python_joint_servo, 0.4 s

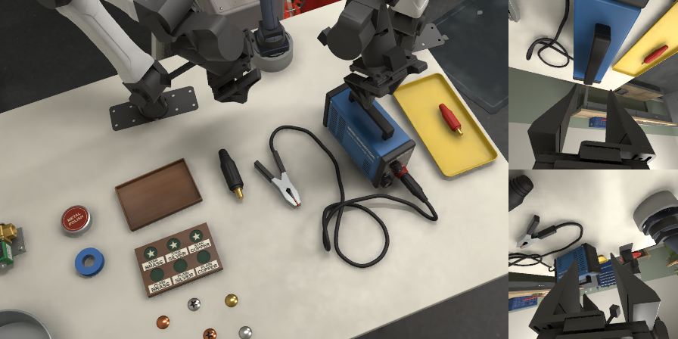R joints 45 -32 126 57 65 -30, 172 -115 144, 1 61 -79, -99 12 9, 53. L joints 47 0 90 77 119 60, 300 115 188, 49 19 -85, -30 95 4, 50. Camera 777 -206 971, -45 8 -89, 27 96 -6
right.servo_j([0.781, -0.557, 2.203, 0.995, 1.129, -0.523])
right.gripper.move(0.053)
left.servo_j([0.824, -0.001, 1.578, 1.336, 2.084, 1.054])
left.gripper.move(0.050)

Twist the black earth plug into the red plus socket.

left.servo_j([0.850, 0.024, 1.460, 1.452, 2.091, 1.082])
